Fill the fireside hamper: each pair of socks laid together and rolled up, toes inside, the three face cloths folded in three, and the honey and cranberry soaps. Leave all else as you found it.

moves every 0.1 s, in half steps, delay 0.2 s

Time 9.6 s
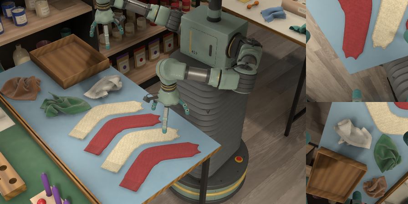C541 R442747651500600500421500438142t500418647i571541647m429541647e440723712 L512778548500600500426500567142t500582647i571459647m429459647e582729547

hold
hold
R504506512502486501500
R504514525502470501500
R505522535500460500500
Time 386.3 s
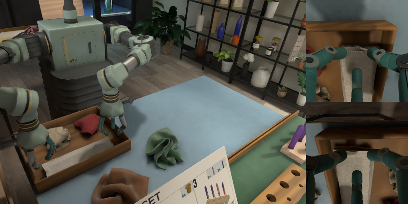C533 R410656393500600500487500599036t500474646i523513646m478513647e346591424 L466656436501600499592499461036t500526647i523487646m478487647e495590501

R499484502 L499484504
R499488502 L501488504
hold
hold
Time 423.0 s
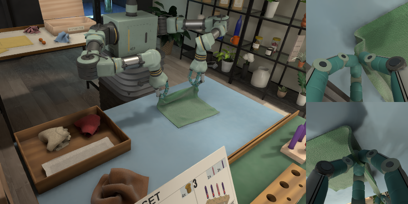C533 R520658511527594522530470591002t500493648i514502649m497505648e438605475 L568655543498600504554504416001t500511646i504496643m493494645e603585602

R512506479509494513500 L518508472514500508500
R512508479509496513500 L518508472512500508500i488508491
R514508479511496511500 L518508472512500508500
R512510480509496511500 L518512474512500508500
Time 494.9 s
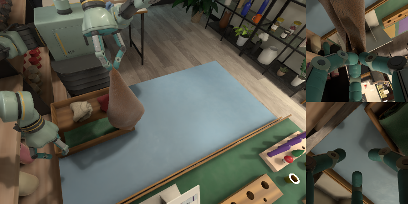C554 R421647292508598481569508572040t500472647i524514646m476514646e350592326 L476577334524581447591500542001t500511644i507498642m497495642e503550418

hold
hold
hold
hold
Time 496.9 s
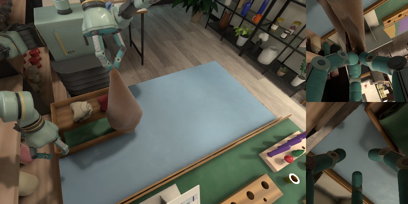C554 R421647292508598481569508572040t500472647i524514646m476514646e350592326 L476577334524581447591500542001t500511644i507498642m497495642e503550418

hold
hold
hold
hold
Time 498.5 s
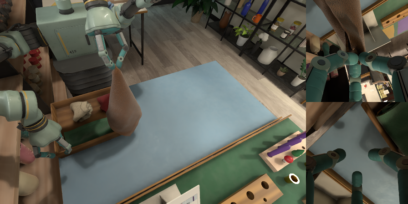C554 R425647293509598481569508572040t500472647i524514646m476514646e353592328 L480577336525581447591500542001t500511644i507498642m497495642e507550420

B501548500
B501554499
B500560499
B500565499
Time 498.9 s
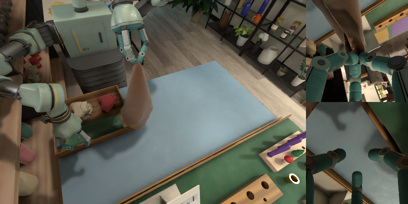C554 R441647301508598481569508572040t500472647i524514646m476514646e368592335 L496577343524581447591500542001t500511644i507498642m497495642e522550427

B500569499
B501571499
B501574499
B501575499
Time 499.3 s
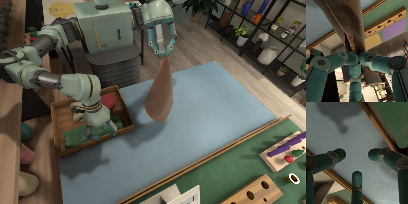C554 R465647313508598481569508571040t500472647i524514646m476514646e390592346 L520577355524581447591500541001t500511644i507498642m497495642e545550438

B501576499
B501575499
B501574499
B500572499
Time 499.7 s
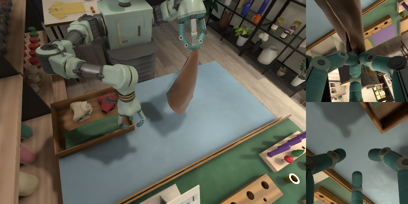C554 R493647326508598481570508571040t500472647i524514646m476514646e418592359 L548577367524581447591500541001t500511644i507498642m497495642e572550450

B500569499
B500565499
B501560499
B501554499
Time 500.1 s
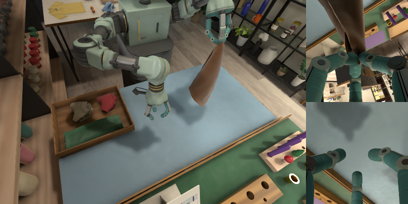C554 R519647338508598481570508571040t500472647i524514646m476514646e444592372 L575577380524581446591500541001t500511644i507498642m497495642e599550462

B501548499
B500542499
B500535500
B500527500
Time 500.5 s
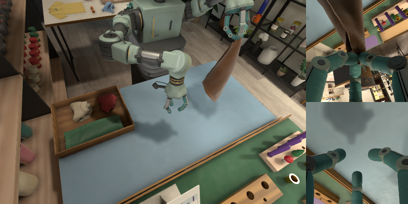C554 R539647347508598481570508571040t500472647i524514646m476514646e465592381 L594577388523581446591501540001t500511644i507498642m497495642e620550471

B500518500
B500510499
hold
hold
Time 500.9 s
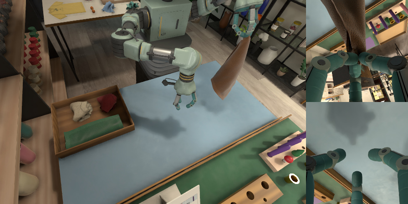C554 R548647352508598481570509571040t500472647i524514646m476514646e475592386 L604577393523581446591501540001t500511644i507498642m497495642e631550476

hold
hold
hold
hold
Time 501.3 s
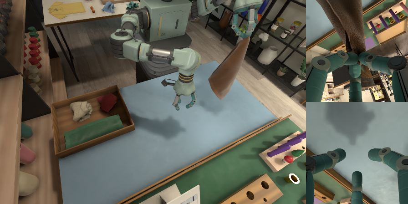C554 R547647351508598481570508571040t500472647i524514646m476514646e476592387 L602577392524581446592500540001t500511644i507498642m497495642e631550477

hold
hold
hold
hold
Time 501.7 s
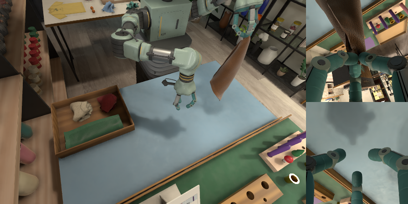C554 R547647351508598481570508571040t500472647i524514646m476514646e476592387 L603577393523581446592500540001t500511644i507498642m497495642e631550477

hold
hold
hold
hold
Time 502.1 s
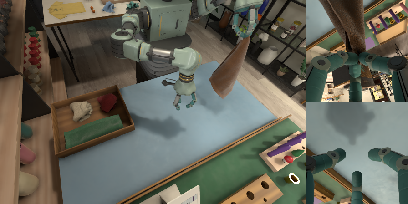C554 R547647351508598481570508571040t500472647i524514646m476514646e476592387 L603577393523581446592500540001t500511644i507498642m497495642e631550477

hold
hold
hold
hold
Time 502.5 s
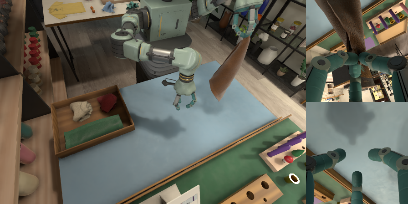C554 R547647351508598481570508571040t500472647i524514646m476514646e476592387 L603577393523581446592500540001t500511644i507498642m497495642e631550477

hold
hold
hold
hold
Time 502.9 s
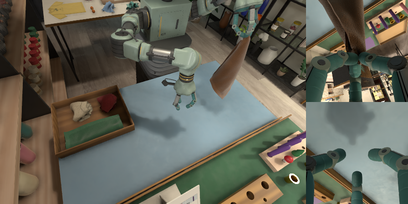C554 R547647351508598481570508571040t500472647i524514646m476514646e476592387 L603577393523581446592500540001t500511644i507498642m497495642e631550477

hold
hold
hold
hold
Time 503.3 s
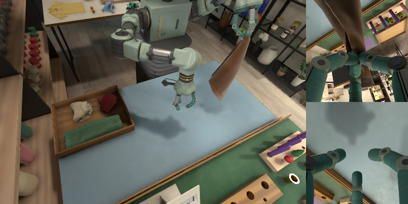C554 R547647351508598481570508571040t500472647i524514646m476514646e476592387 L603577393523581446592500540001t500511644i507498642m497495642e631550477

hold
hold
hold
hold
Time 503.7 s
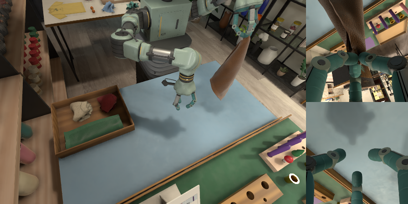C554 R547647351508598481570508571040t500472647i524514646m476514646e476592387 L603577393523581446592500540001t500511644i507498642m497495642e631550477

hold
hold
hold
hold
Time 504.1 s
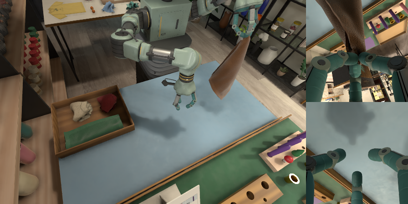C554 R547647351508598481570508571040t500472647i524514646m476514646e476592387 L603577393523581446592500540001t500511644i507498642m497495642e631550477

hold
hold
hold
hold
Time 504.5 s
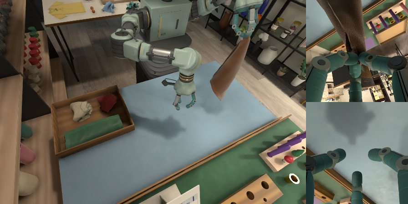C554 R547647351508598481570508571040t500472647i524514646m476514646e476592387 L603577393523581446592500540001t500511644i507498642m497495642e631550477

hold
hold
hold
hold
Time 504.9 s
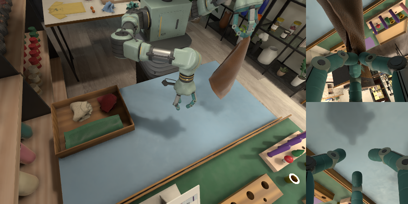C554 R547647351508598481570508571040t500472647i524514646m476514646e476592387 L603577393523581446592500540001t500511644i507498642m497495642e631550477

hold
hold
hold
R495494518498490492500t500498500i502501500m497501500
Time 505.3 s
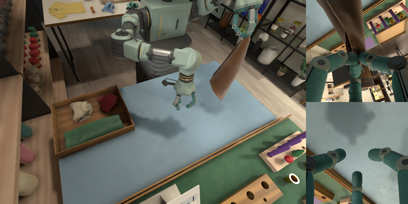C554 R547647351508598481570508571040t500472647i524514646m476514646e476592387 L603577393523581446592500540001t500511644i507498642m497495642e631550477

R490492531497482482500
R485490543495476476500t500498500m498501500
R485488545494474474500
R487488547494472474500
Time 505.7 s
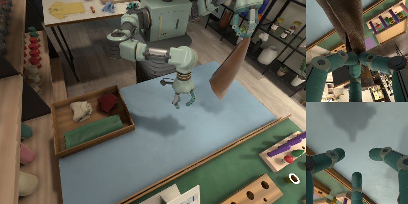C554 R547646354516597480566505575043t500470647i526515647m474515646e472593387 L603577393523581446592500540001t500511644i507498642m497495642e631550477

R489488545496472474500
R489488545496474474500
R489488543496474474500
R487490545496474474500
